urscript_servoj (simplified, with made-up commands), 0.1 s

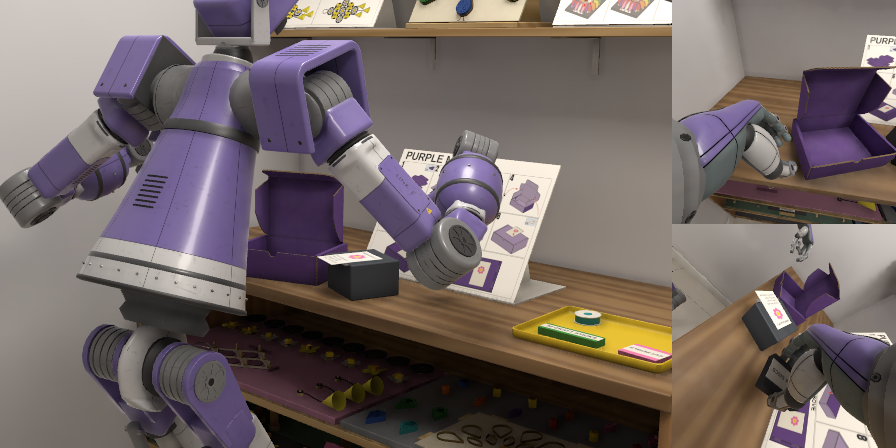R joints 37 37 -5 116 70 -91 -58, 436 -203 120, 24 -4 -97, 13 99 -1, 49, tips 15 10 124, 23 74 125, 6 75 126, -10 43 56. L joints -14 42 40 127 73 -60 26, 356 341 133, 15 -55 -82, -96 -27 0, 31, tips 15 -24 125, 24 -70 126, 6 -70 125, -10 -40 66. Torso joints 466. Base. Camera -1154 -1120 524, 79 58 -19, 59 -81 0
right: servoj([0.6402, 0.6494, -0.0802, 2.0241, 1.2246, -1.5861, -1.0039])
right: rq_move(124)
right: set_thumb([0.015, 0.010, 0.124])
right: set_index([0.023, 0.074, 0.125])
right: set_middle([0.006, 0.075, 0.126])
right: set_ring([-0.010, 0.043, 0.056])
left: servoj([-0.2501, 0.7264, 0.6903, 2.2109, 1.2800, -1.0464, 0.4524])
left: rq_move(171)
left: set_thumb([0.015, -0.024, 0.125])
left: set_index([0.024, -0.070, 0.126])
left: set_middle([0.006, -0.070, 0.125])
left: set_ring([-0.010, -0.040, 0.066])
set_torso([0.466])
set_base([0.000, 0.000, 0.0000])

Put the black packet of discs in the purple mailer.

right: servoj([0.7169, 0.5603, -0.2109, 2.0417, 1.1601, -1.6007, -0.9642])
right: rq_move(163)
right: set_thumb([0.016, 0.029, 0.122])
right: set_index([0.022, 0.065, 0.124])
right: set_middle([0.006, 0.065, 0.123])
right: set_ring([-0.010, 0.042, 0.056])
left: servoj([-0.2504, 0.7253, 0.6896, 2.2090, 1.2812, -1.0453, 0.4497])
left: set_thumb([0.015, -0.024, 0.124])
left: set_index([0.024, -0.071, 0.126])
